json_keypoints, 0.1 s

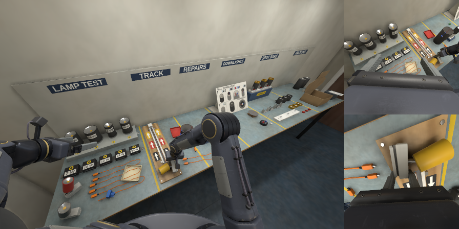R 470 -2 34, 13 10 -99, -21 98 8, 34. L 358 383 382, 73 -16 -67, -21 -98 0, 110. Base. Camera 58 1 774, 78 0 -63, 0 -100 0
{"right": {"points": [454.0, -14.7, 152.3, 475.2, -28.4, 31.9, 464.2, 24.0, 36.0]}, "left": {"points": [270.6, 402.2, 461.8, 344.5, 319.9, 381.8, 371.5, 447.0, 381.5]}, "base": [0.0, 0.0, 0.000]}

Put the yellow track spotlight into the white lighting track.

{"right": {"points": [453.1, -14.9, 150.7, 471.5, -11.8, 31.7, 467.3, 8.0, 33.3]}, "left": {"points": [270.6, 402.2, 461.9, 344.4, 319.8, 382.0, 371.5, 446.9, 381.6]}}
